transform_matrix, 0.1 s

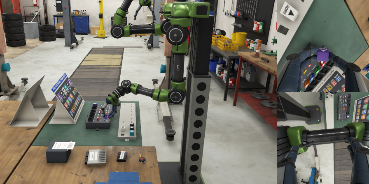R 258 -223 1500, 0 0 -100, 100 0 0, 126, tips 0 -75 146, 12 74 147, -12 74 147. L 517 169 894, 34 11 -93, 79 50 35, 23, tips 0 20 144, 12 -20 146, -12 -20 146. Base. Camera 358 1816 1647, -3 -94 -33, -100 2 2
right matrix: 0.000 1.000 -0.002 0.258 1.000 0.000 0.000 -0.223 0.000 -0.002 -1.000 1.500; gripper: 0.126; thumb: 0.000 -0.075 0.146; index: 0.012 0.074 0.147; middle: -0.012 0.074 0.147
left matrix: -0.506 0.791 0.344 0.517 0.858 0.501 0.111 0.169 -0.085 0.351 -0.932 0.894; gripper: 0.023; thumb: 0.000 0.020 0.144; index: 0.012 -0.020 0.146; middle: -0.012 -0.020 0.146
base: 0.000 0.000 0.000

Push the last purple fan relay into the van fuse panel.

right matrix: 0.000 1.000 -0.002 0.258 1.000 0.000 0.001 -0.223 0.001 -0.002 -1.000 1.500
left matrix: -0.571 0.778 0.262 0.514 0.817 0.569 0.091 0.162 -0.078 0.266 -0.961 0.894; gripper: 0.008; thumb: 0.000 0.006 0.139; index: 0.012 -0.007 0.142; middle: -0.012 -0.007 0.142
